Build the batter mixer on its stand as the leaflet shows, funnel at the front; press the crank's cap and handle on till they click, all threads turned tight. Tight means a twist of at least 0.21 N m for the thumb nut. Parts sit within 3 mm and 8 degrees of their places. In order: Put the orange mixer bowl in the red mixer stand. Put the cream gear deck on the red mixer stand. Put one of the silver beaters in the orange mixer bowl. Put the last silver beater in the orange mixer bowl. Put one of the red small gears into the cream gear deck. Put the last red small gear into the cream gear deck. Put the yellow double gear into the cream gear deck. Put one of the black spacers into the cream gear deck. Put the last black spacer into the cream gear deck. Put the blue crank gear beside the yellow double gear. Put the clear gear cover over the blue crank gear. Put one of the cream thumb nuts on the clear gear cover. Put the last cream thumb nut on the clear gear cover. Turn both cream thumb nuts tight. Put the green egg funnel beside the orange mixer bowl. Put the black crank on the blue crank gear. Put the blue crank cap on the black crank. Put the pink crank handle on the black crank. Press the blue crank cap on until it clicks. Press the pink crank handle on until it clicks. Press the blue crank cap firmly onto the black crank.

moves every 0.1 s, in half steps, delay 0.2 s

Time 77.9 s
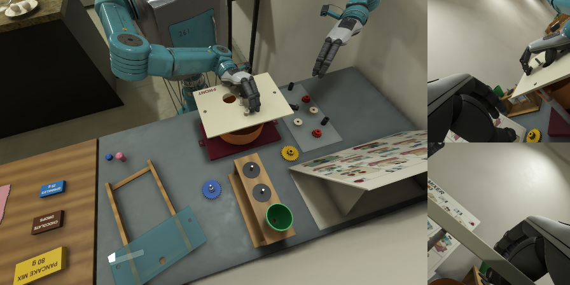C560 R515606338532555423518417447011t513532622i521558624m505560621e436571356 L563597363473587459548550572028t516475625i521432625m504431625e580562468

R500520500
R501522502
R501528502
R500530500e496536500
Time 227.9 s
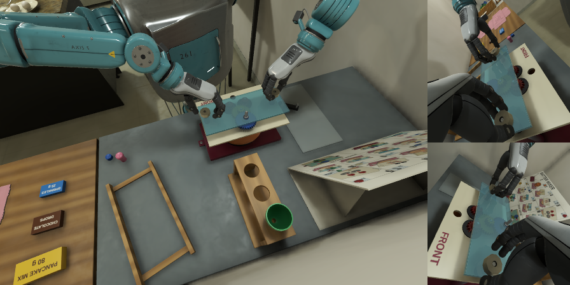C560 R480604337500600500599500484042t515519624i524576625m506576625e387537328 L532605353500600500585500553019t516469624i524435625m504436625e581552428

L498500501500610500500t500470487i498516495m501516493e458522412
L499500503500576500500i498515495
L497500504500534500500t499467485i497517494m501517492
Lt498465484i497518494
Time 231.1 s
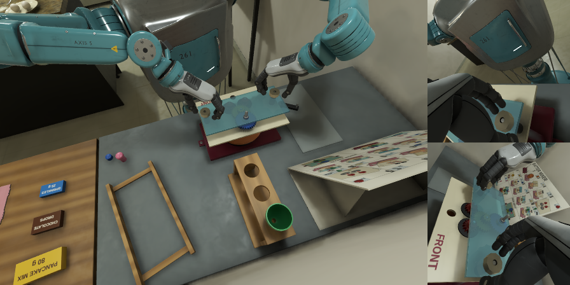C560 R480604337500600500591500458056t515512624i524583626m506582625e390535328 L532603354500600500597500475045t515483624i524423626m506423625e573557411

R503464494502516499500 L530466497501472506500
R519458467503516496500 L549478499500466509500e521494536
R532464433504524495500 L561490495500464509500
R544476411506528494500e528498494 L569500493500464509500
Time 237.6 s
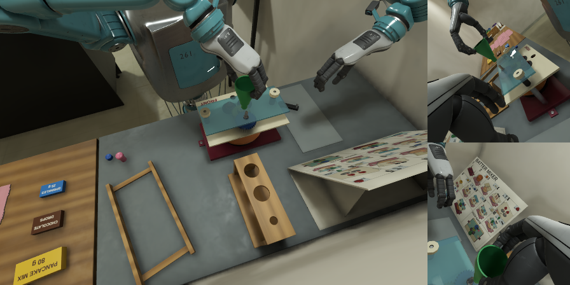C560 R506577339515598515573499432047t515516624i524578625m506577625e409523334 L566597351484598492588517544046t515484624i524423626m506423625e583559431

R485550583502474499500
R491568555503476501500
R495570530501482502500
R499554512500490500500
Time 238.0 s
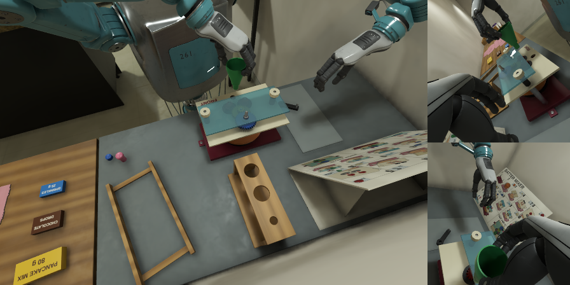C560 R502584359512598517584499446047t515516624i524578625m506577625e410523333 L566597351484598492588517544046t515484624i524423626m506423625e583559431

R499532503
hold
hold
hold
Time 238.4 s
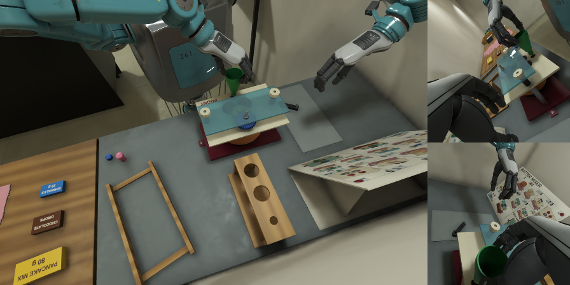C560 R501594361510598518588500452047t515516624i524578625m506577625e413526331 L566597351484598492588517544046t515484624i524423626m506423625e583559431

R497506495503498501500
R494514494504498500500
R496516493
R499514498e502502499
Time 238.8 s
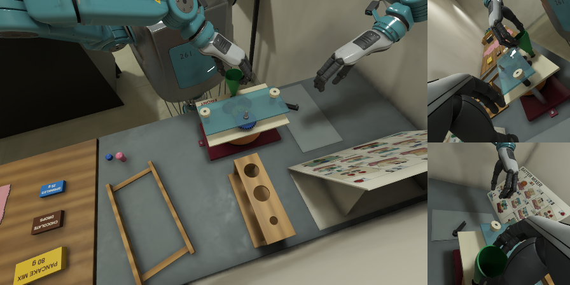C560 R501595361510598519588500453047t515516624i524578625m506577625e412528330 L566597351484598492588517544046t515484624i524423626m506423625e583559431

R500510500e503498501
hold
hold
R500500500
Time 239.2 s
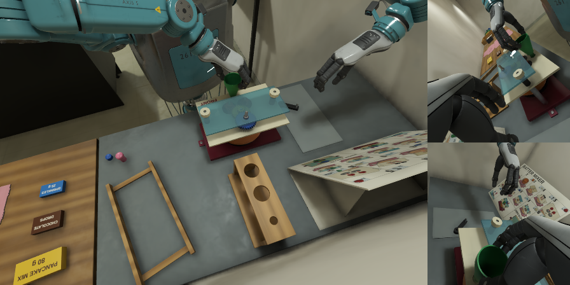C560 R501598360510597520588500453047t515516624i524578625m506577625e412528330 L566597351484598492588517544046t515484624i524423626m506423625e583559431

hold
R500508500
R500518500
R500520500
R500516500
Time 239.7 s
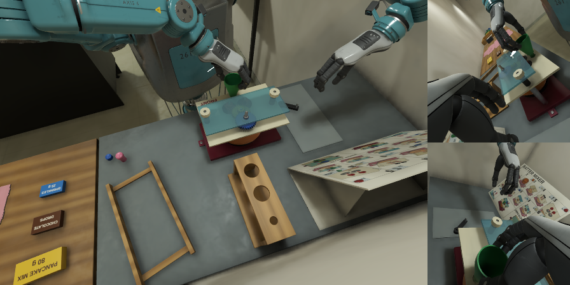C560 R501599360510597520588500453047t515516624i524578625m506577625e413529329 L566597351484598492588517544046t515484624i524423626m506423625e583559431

hold
R500504500
hold
hold
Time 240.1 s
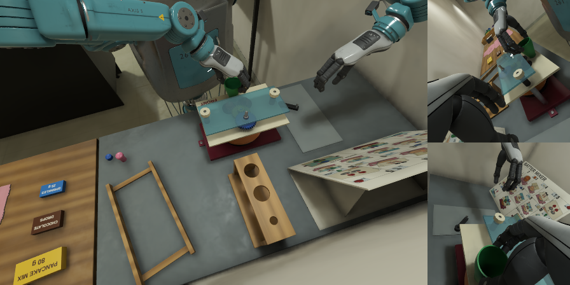C560 R501602360510597520588500453047t515516624i524578625m506577625e414530328 L566597351484598492588517544046t515484624i524423626m506423625e583559431

Rt500510499i500495500m500495500 L493512508501498497500t500497500i500503500m500503500
R500502500t500503500i500498500m500498500 L487526518t500495500m500502500
R500500500t500499500i500501500m500501500 L479546529502494495500t501483497i499508498m500507498
Rt500499500 L473560539505492493500t500498500i500502500m500501500
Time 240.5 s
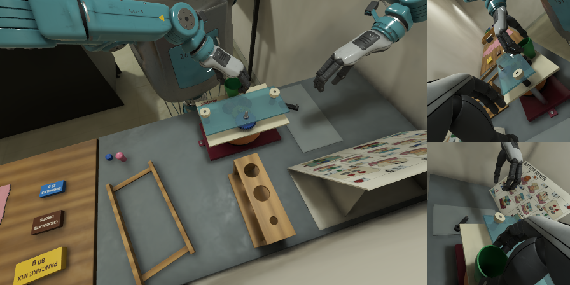C560 R501602360510597520588500453047t515516624i524578626m506577625e414530328 L565598352486599493588516545043t515482624i524424626m506424625e584560433

R500498500t500498500i500502500m500502500 L467568545505490493500t501489498i499507499m500506499e513512554
R500494500t500498500i500502500m500503500 L464572548504490491500t499507501i500498501m500499501e510510549
R500478500t500495500i500506500m500506500 L464574548506490490500e507510544
R496462497499500498500t500494500m500506500 L464572548507490492500m500497501
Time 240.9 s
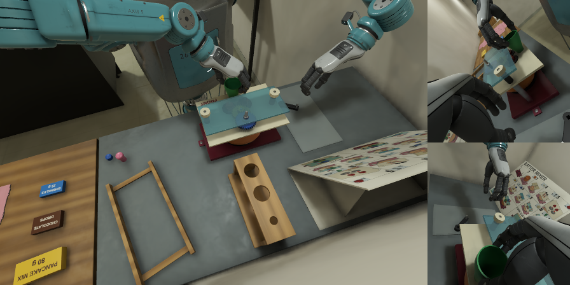C560 R501602360510597520588501453051t515513624i524580626m506579625e413530328 L559612360491599495586510550027t516472623i523431625m506429624e587563444

R473458478492494493500i500504500e441488509 L468564542505492493500
R449462455484488486500t500498500m500502500 L474554536503494494500
R429474438482486483500 L479540525503496496500
R421486433482486483500 L486526516503496496500
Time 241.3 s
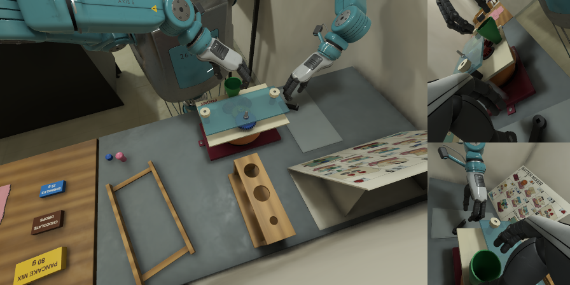C560 R497594357513598516589495455063t515508624i524586626m506585625e401529330 L553626370498600498583503556038t515480624i524427626m506427625e588565451

R420496429483486484500 L493514508
R425500436484488486500e375576521
R452502460491492491500e424550520
R484500486e473516510
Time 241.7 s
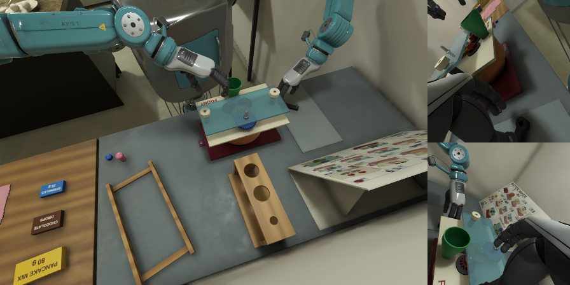C560 R481592342525597506592479466063t515507624i524586626m506586625e373544331 L550631373500600500581500558038t515480624i524427626m506427625e588566452

R501500497498500501500
hold
hold
hold
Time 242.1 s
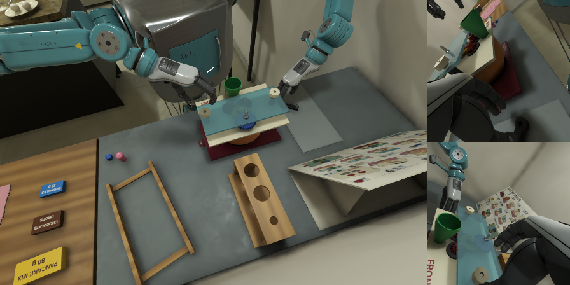C560 R478592339527596503592475469063t515507624i524586626m506586625e370546332 L550631373500600500581500558038t515480624i524427626m506427625e588566452

hold
R469500471494496492500 L496518505
R432502441488490486500 L490534507
R414506428488488481500 L489542506
